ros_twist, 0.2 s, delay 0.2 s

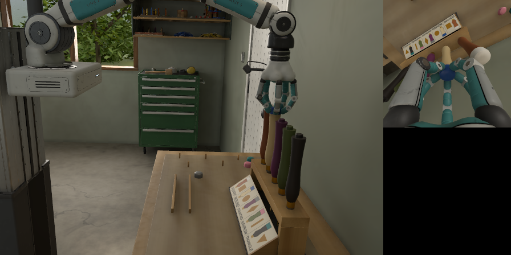R 771 -87 1200, 3 3 -100, 99 14 4, 28, tips 0 -21 145, 21 -6 145, 14 18 145, -12 19 145, -21 -7 145. Base. Camera 492 -1089 1418, 2 96 -27, 100 -1 3

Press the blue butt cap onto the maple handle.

twist: {linear: {x: -0.003, y: -0.003, z: -0.011}, angular: {x: 0.00, y: 0.00, z: 0.00}}
gripper: {position: 0.013}
thumb: {thumb_x: 0.000, thumb_y: 0.000, thumb_z: 0.000}
index: {index_x: 0.000, index_y: 0.000, index_z: 0.000}
middle: {middle_x: 0.000, middle_y: 0.000, middle_z: 0.000}
ring: {ring_x: 0.000, ring_y: 0.000, ring_z: 0.000}
little: {little_x: 0.000, little_y: 0.000, little_z: 0.000}
cmd_vel: {linear: {x: 0.000, y: 0.000}, angular: {z: 0.00}}
